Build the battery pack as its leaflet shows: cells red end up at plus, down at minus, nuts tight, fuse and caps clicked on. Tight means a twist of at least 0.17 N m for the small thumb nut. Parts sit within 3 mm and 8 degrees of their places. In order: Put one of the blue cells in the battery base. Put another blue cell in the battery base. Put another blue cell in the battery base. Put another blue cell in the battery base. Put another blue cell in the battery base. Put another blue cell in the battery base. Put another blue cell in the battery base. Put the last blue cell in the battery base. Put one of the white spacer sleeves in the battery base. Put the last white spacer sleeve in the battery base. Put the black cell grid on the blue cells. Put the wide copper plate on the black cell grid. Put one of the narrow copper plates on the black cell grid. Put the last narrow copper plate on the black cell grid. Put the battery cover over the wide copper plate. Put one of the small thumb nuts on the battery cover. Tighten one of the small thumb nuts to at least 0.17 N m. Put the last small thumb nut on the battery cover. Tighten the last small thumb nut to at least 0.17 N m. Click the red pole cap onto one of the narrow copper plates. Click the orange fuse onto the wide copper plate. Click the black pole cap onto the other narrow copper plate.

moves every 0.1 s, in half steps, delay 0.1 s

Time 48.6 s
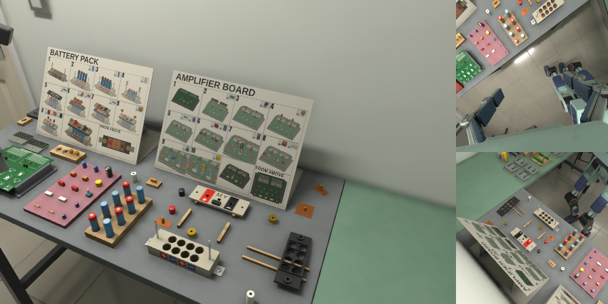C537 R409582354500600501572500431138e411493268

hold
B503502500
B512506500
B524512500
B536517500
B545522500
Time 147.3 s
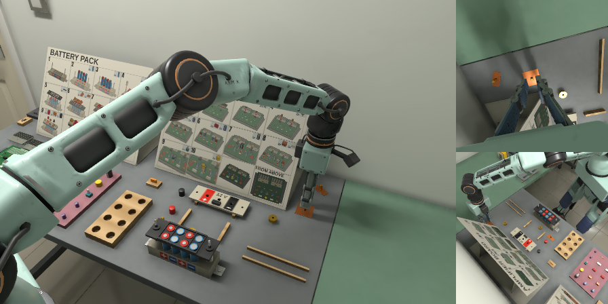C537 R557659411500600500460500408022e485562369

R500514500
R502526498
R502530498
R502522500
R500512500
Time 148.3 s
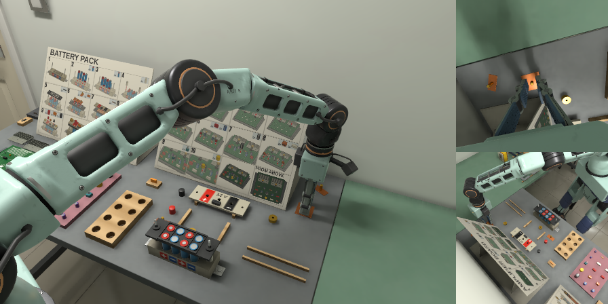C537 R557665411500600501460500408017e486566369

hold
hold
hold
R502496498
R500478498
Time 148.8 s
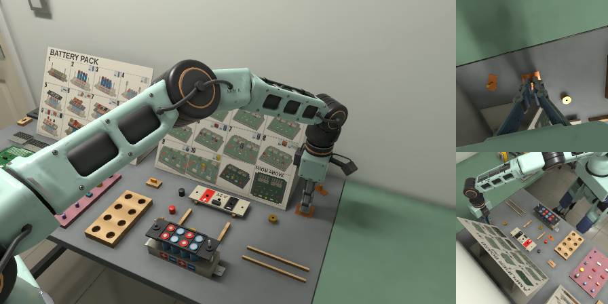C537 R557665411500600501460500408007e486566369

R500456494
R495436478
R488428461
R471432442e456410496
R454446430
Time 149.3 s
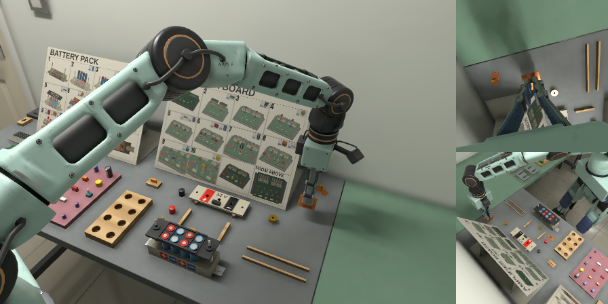C537 R555651404500600501461501408007e482553368

R436462431
R424472434
R415482443496502500500
R407490451
R406496459
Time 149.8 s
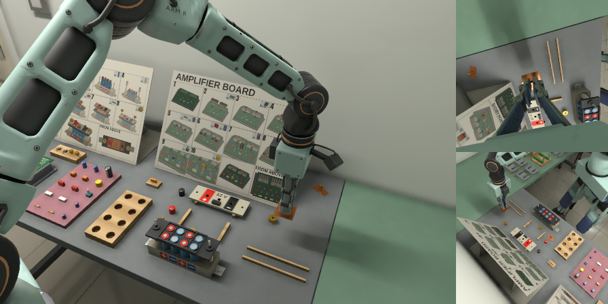C537 R535643387501600501460502409007e465529365

R402498463498500502500e437452484
R400498468
R398500472
R399500478
R399500480
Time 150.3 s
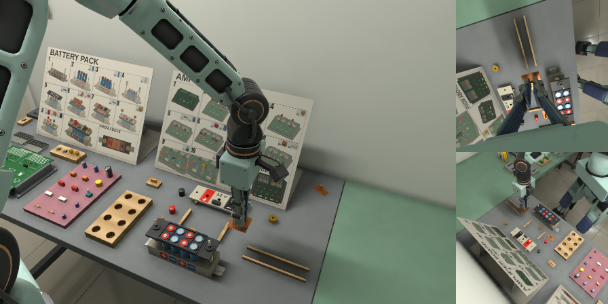C537 R508643378501600501460501409007e448514358

R397500482
R403502483
R419506489
R435508492500502502500
R456510494
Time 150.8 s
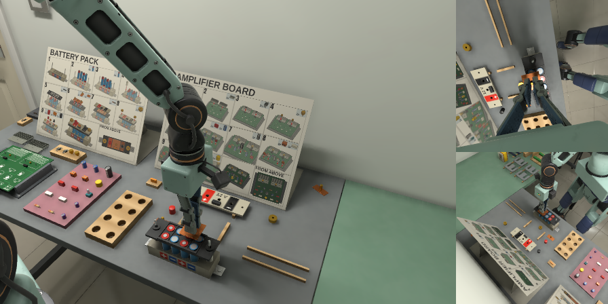C537 R483644373500600501459501409007e434506350

R476512495
R490508499
hold
hold
hold
hold
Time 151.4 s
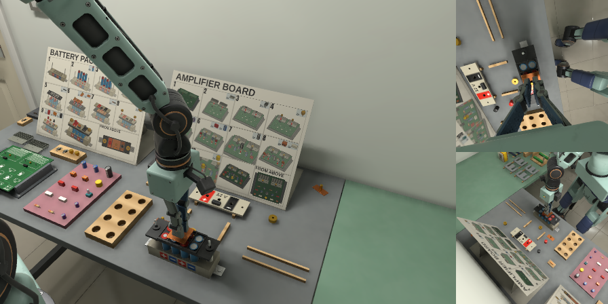C537 R478645373500600501459501409007e432505349

R502502500
R502504500
R504506500
R504510498
R504510498
R504506500
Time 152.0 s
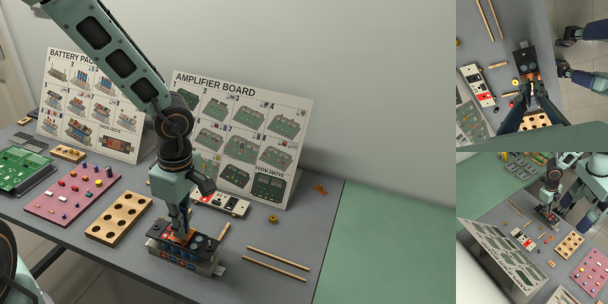C537 R479647373500600501459501409007e433506350

R502504500
hold
hold
hold
R500500500500498500510
R500500500500498500509
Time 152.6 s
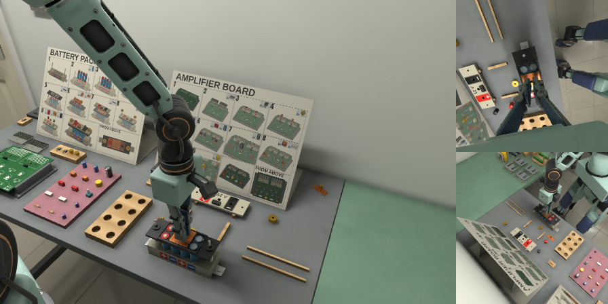C537 R479648372500600501459501409007e434506351

hold
hold
hold
hold
hold
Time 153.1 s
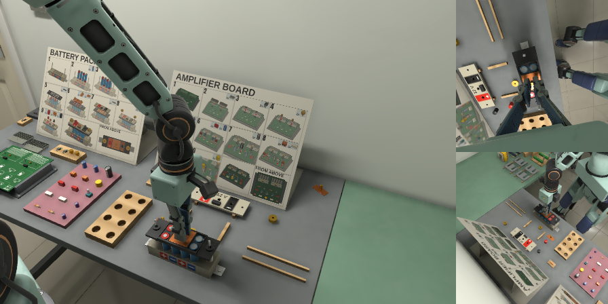C537 R479648372500600501460501409013e434506351

hold
R500494500
R500482500e482494493
R494474508500500500506e475492491
R481478527e472494496
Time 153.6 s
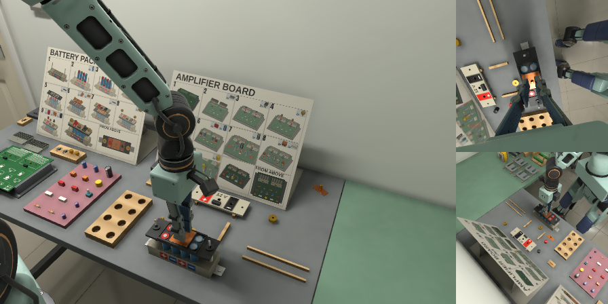C537 R479645373500600501460501409016e433506350

R471486550e468502506
R456494573498498498500
R450504581
R450518579500498500500
R460536566502496502500
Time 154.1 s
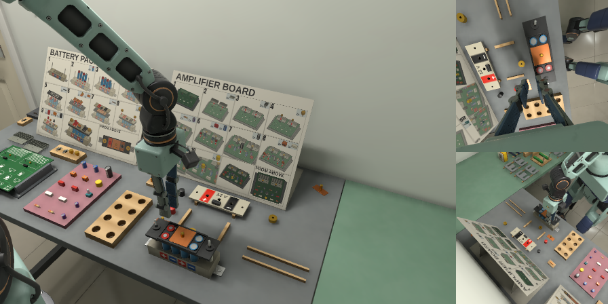C537 R469643389500600500460500408022e423507353

R472554544
R485558525
R495548510
R498530504
R500512500
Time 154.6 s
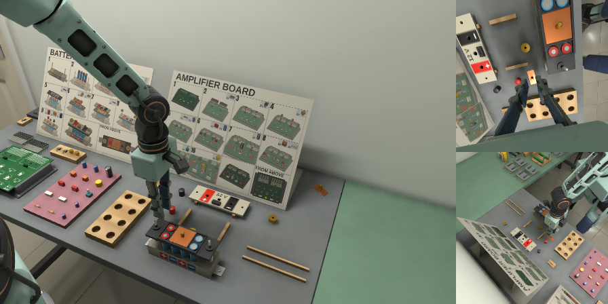C537 R464656398500600500462500408022e422517363

hold
hold
hold
R498518500500498500500
R496534502500496500500
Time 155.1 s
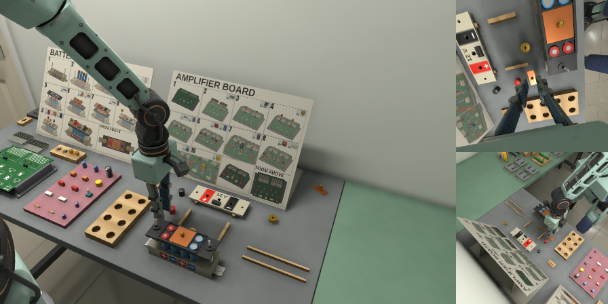C537 R464657398500600501462501407022e423517364

R498538502
R498530500500498500478
R500518498
hold
hold
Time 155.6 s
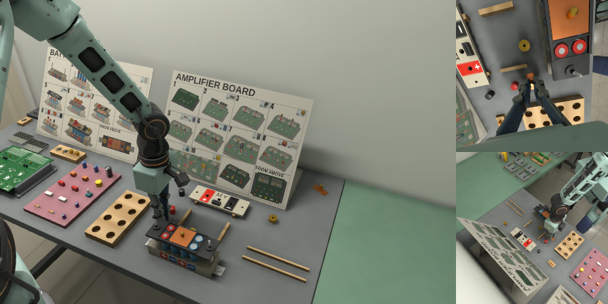C537 R463665398500600500464500407008e425522368

hold
hold
R500496500
R500476500500496500500
R500452498500486500500
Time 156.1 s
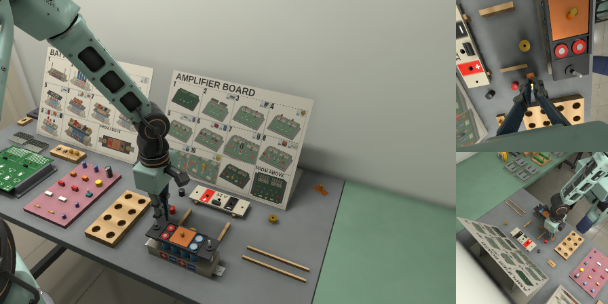C537 R463664398500600500464500407007e425522368

R500432494500460500500
R503424490500434500500e497450448
R505430484498422500500e505452446
R509438475498416500500
R512452465498416500500
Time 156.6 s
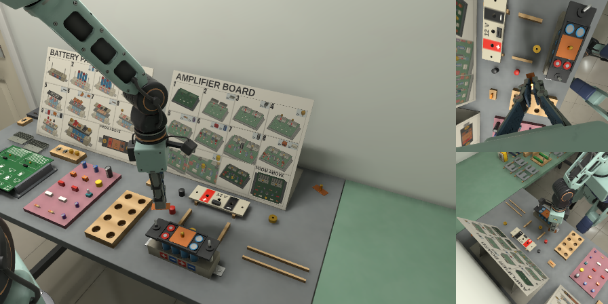C537 R464646395500600501516501401007e425510356

R516466457498418500500
R517482447500418500500
R519496441500424500500
R519508445498436500500
R515516453498448500500
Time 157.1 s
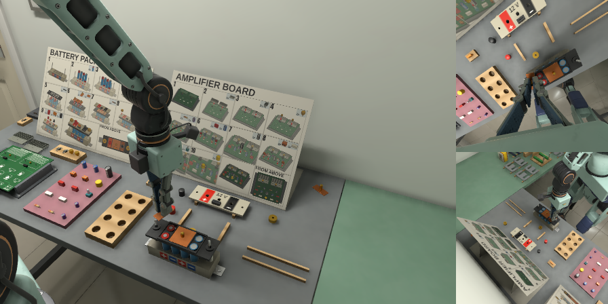C537 R469640381500600501579501439007e434500342

R510524467498466500500
R505526482500480500500
R502516494500490500500
hold
R500500500
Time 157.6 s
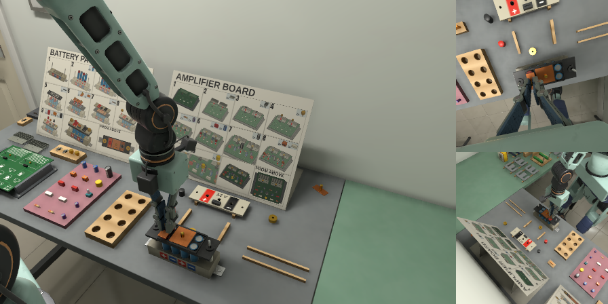C537 R471645375500600500591500459007e440501341

hold
hold
hold
R502502502500498500500
R502506504
R502510506
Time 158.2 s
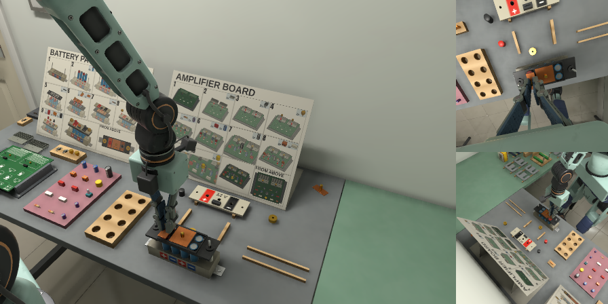C537 R471645376500600500592500460007e440501342

R502510504
R502506502
R500504502
hold
hold
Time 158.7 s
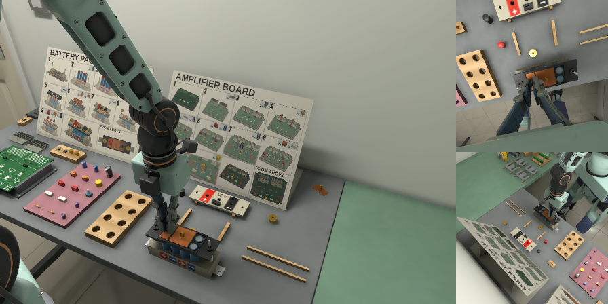C537 R471647376500600500592500460007e441502344

hold
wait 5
R500500500500500500510
hold
hold
hold
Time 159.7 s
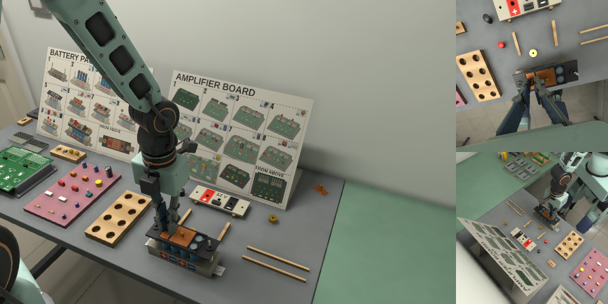C537 R471647377500600500592500460016e441502344

R500492500
R500476500
R506464504500502500500
R521460509500506500500
R543466520498516502503
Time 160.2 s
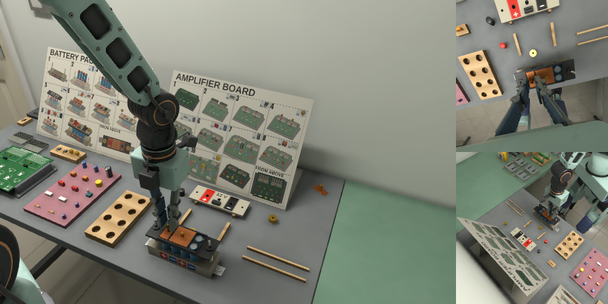C537 R472643377500600501591500459017e439500340

R572472536494534502500
R597482547492550504500
R609488552492564506500
R611494552492574508500
R609496552493582510500
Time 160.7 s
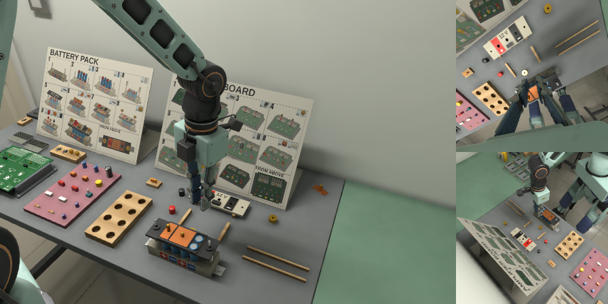C537 R492636387495600496571501429020e446506349

R603500548495582512500
R599500547497584512500
R595502547499584512500e570574532
R593502547503584512500e573572520
R593502547505584512500e574568506
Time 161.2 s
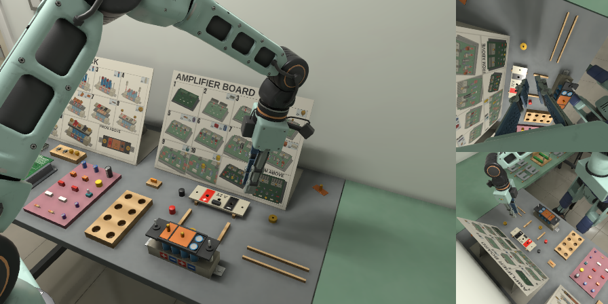C537 R519635400481598499501499400020e465527363

R593500545507584512500
R595500547509584510500
R597500549512582507500
R601504550514582507500
R603512550514582505500
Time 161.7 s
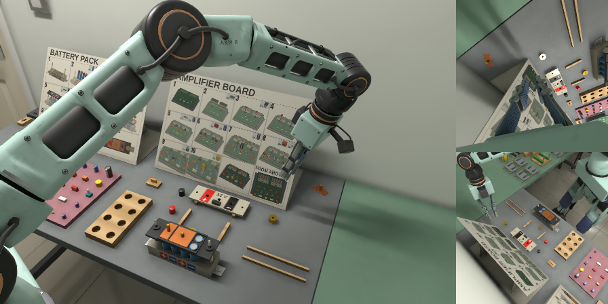C537 R545635412477595521430499429020e484545362

R597528549512576503500
R587546543512564501500
R568562534512554499500
R545570521510542497500
R527566513508530496500
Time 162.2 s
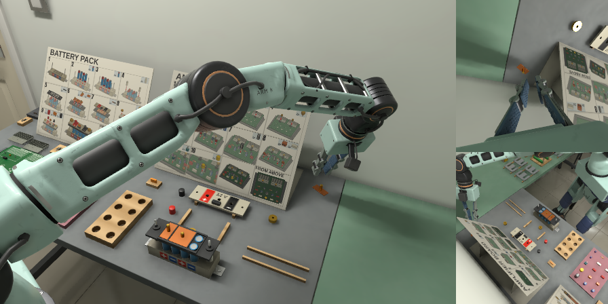C537 R568645424492591540401498485020e497563358

R514552507506520496500
R506534504502512498500
R502514502
hold
R500498500
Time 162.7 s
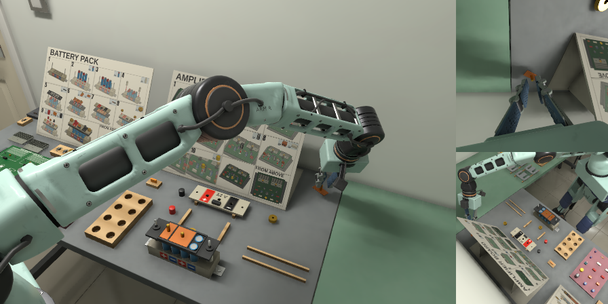C537 R572657425500590544400499502020e496567359

hold
hold
R500514506
R499526510
R499532512
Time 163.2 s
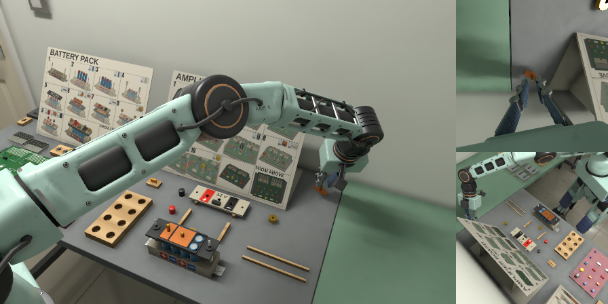C537 R572658426500590544400500502020e496568359

R501528514
R501522512
R500518508502500500480
R500510506
hold
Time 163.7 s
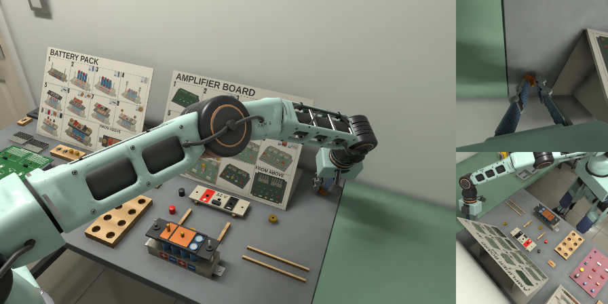C537 R572664429500590544400500501019e498575359

hold
hold
hold
R500502500
R500482498500498500500
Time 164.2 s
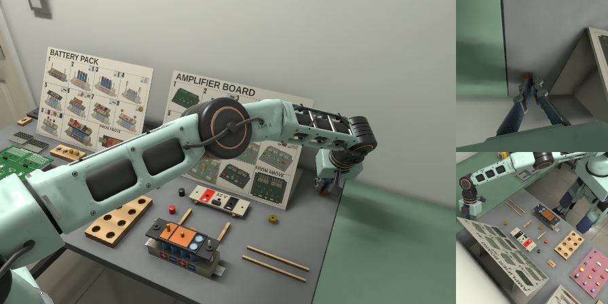C537 R572665429500589545400500501007e498575359

R498458496500494500500e490474507
R489428485500484500500e494452502
R478416471498472500500e494436494
R463416450498460500500
R448430433498448500500
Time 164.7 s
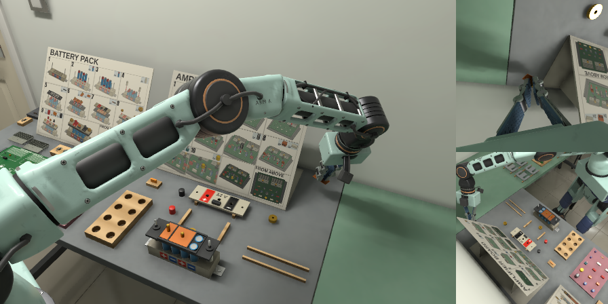C537 R569649425494590544401501486007e496565359

R430444422500438502500
R415460419498430502500
R405476419498422502500
R399488422498418502500e478460499
R398496426498418502500e470464508
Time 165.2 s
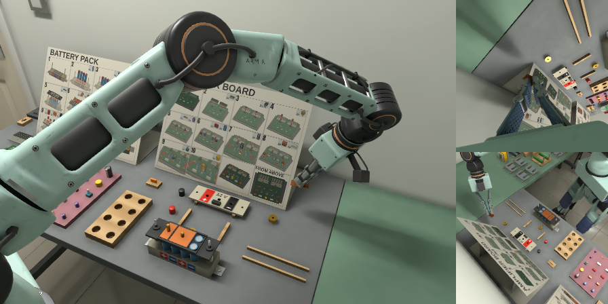C537 R548638404471590533427502431007e491544355

R394498428498416502500
R392498432498416502500
R390500434498418502500
R390502436496422500500
R388504440496428500500
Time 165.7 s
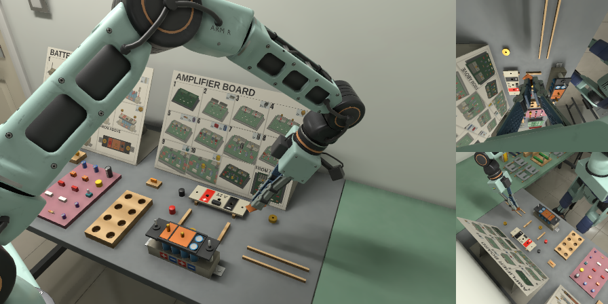C537 R519638385457590504494502400007e480532357

R395508446498438502500e434456506
R399514450498446502500
R413518457498458500500
R432524466498470500500
R457526480498482502500
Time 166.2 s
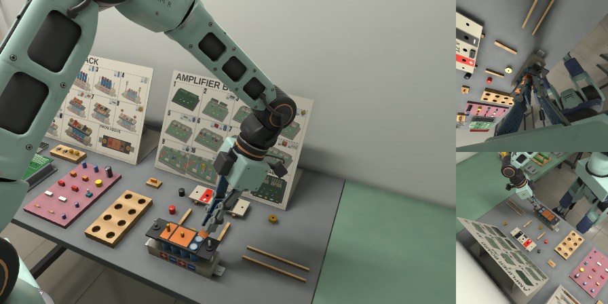C537 R493641372460590483542501409007e464519357

R479526491500490502500
R492516496500496500500
hold
R500500500
hold
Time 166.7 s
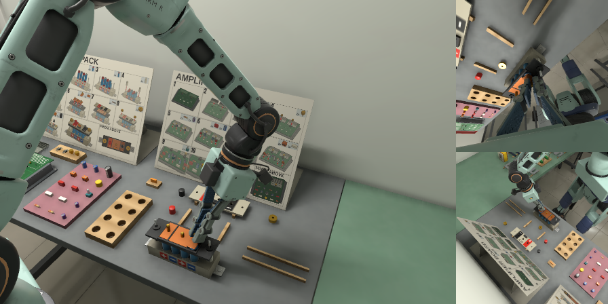C537 R489646370461590480547501412007e462519358

hold
R502500500500498500500
R504502502502496502500
R502506502
R500510500
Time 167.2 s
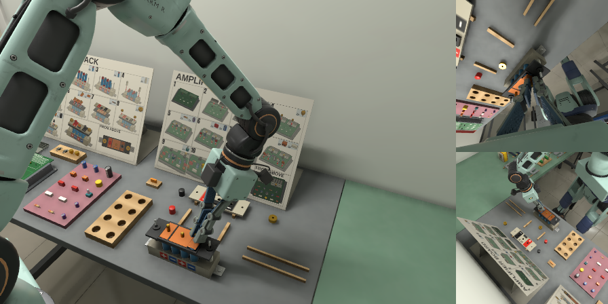C537 R489646370461590480549502413007e462520358

R500510498
R500508500
R500500500
hold
hold
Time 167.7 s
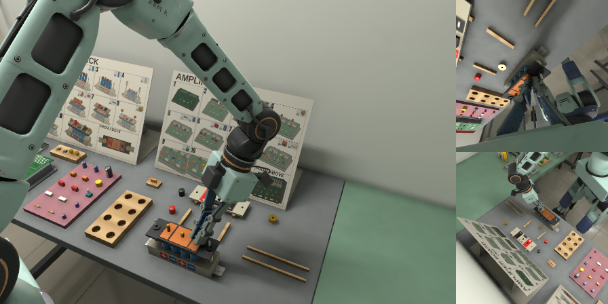C537 R489647370461590480549502413007e463521359

hold
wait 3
R500500502
R502500502
R502502502
R500506500
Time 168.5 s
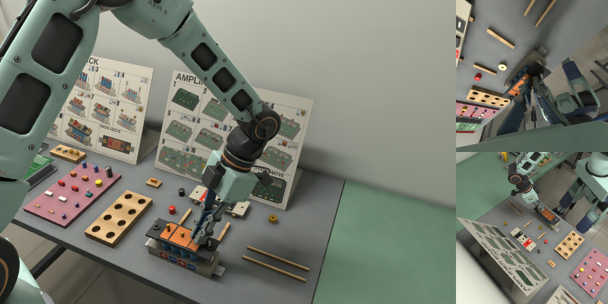C537 R489647370461590480549502413007e463521359

R500506500
R500500500
hold
hold
hold
hold
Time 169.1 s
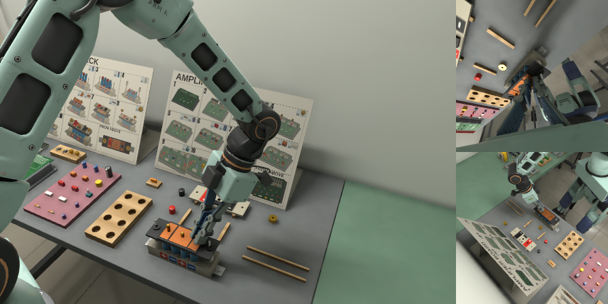C537 R489647370461590480549502413007e463521359

hold
R500500500500500500510
hold
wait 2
R500496502
R500480502
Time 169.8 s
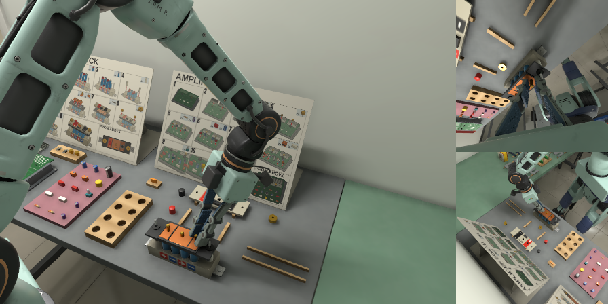C537 R490647370461590480549502413017e463520359

R500468502
R500468504
R505476518500492498540
R508484542502474496540
R511490559506454494540
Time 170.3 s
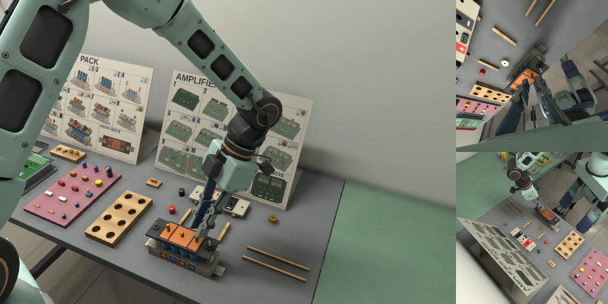C537 R490641372462590479551502414019e461517357

R514496567509436489540
R516498563511426489530
R513498561513422489500
R513500559516420491500
R511502555516420495500e478492501
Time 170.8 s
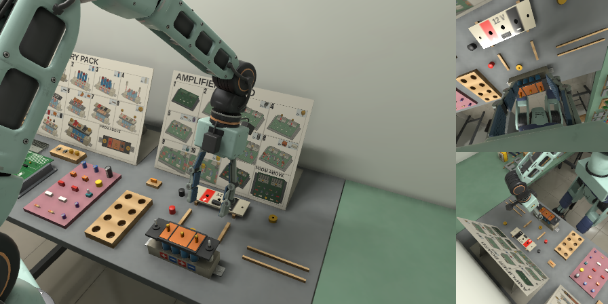C537 R494639388485595471590501457072e455519361

R513504551518422497500e486492497
R511506553518422499500
R511508551518422501500
R511516551516420505500
R511524549516422507500
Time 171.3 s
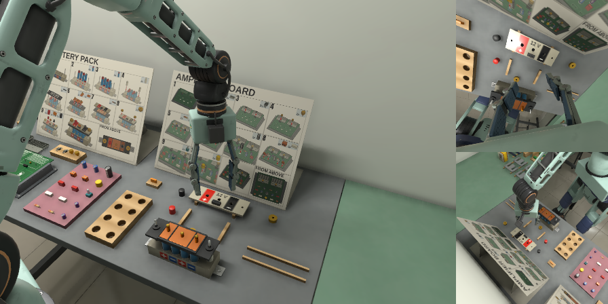C537 R497640403505599484595501531072e453517360

R509534550515422509500
R508542542513428509500
R506550530511438509500
R503548518509454510500
R500540508506470506500
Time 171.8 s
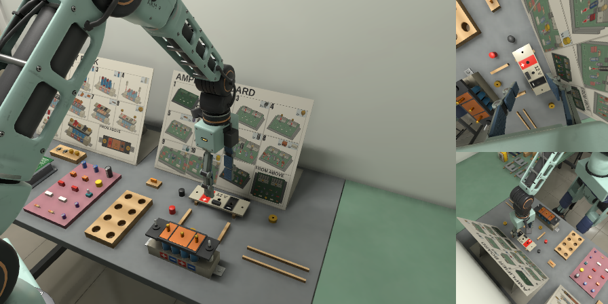C537 R499650415503600498554500584072e465522359

R500530502504484504500
R498516500
R500504500500500500500
hold
hold
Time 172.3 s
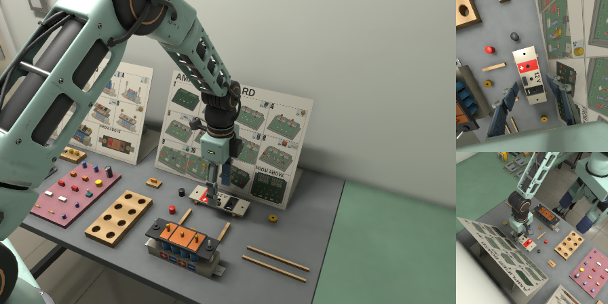C537 R499657416500600501541499591072e470526360

R500514498
R500530496498500500500
R500532498
R500524500
R500512500
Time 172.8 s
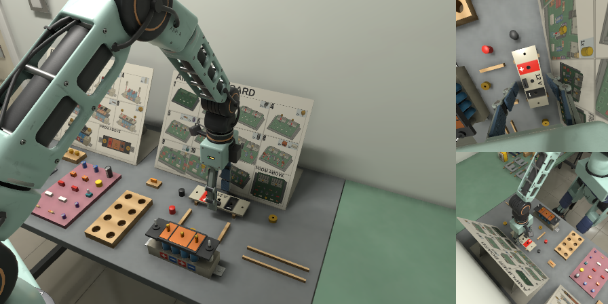C537 R499662416499600500541501591072e471529362

hold
R500500500
R500500500500500500472
hold
hold
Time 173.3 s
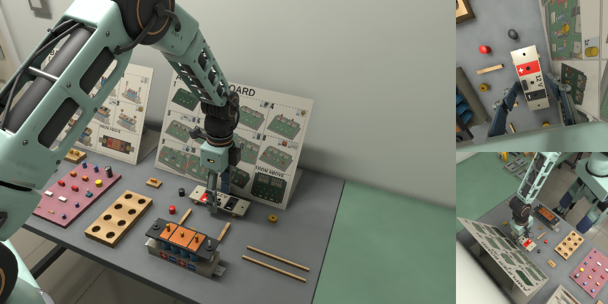C537 R499663416500600500541500591067e471530362

hold
hold
hold
R500490500
R500472500
